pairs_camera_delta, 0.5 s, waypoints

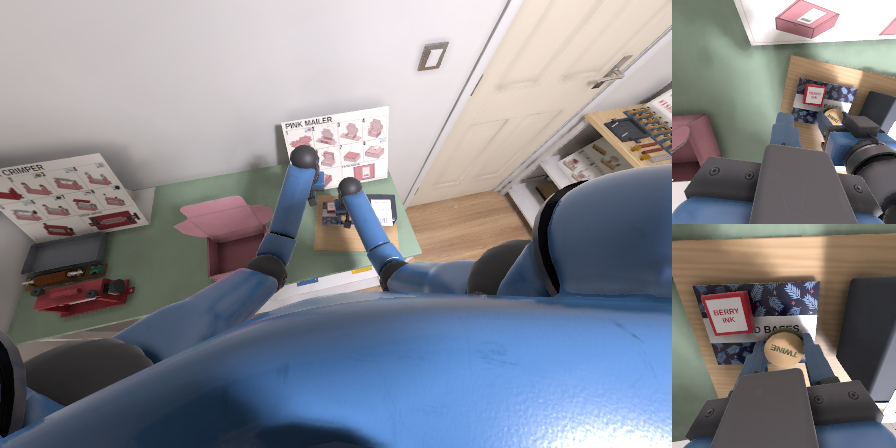R 42 -30 943, -1 37 93, 99 -13 6, 48. L -85 -109 836, 0 30 95, 100 1 0, 0. Base. Camera 1668, 0 -43 -90

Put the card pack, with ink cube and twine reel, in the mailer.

R: position x=+0 y=+0 z=+0 rotation rx=+0.3 ry=-0.1 rz=+0.0 grip=+18 | L: position x=+0 y=+0 z=+0 rotation rx=+0.2 ry=+0.1 rz=-0.1 grip=+1 | base forward=+0 left=+0 turn_left=+0.0
